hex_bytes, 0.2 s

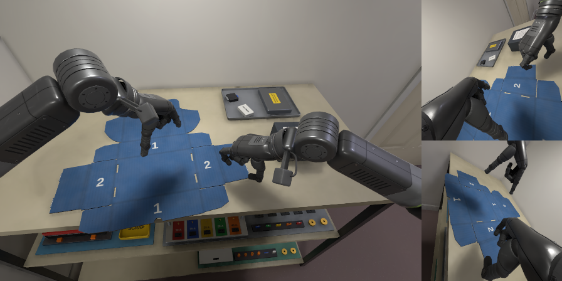R 83 449 312, -10 99 3, -83 -10 55, 32, tips 16 14 110, 15 79 109, 6 43 74, -10 40 66, -21 39 60. L -110 363 351, -1 100 0, -57 0 -82, 72, tips 15 12 123, 15 -106 124, 6 -44 74, -10 -40 67, -21 -39 59. Base. Head -13 42. Camera 526, 1 73 68, 100 -2 0

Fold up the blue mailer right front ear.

8B28688497CA845569B9880482E7E580B7CD7DD80080080080180C7F380080080075B90993A808809ADB3FF800800800800800800800800800800800800800800800800800800800800
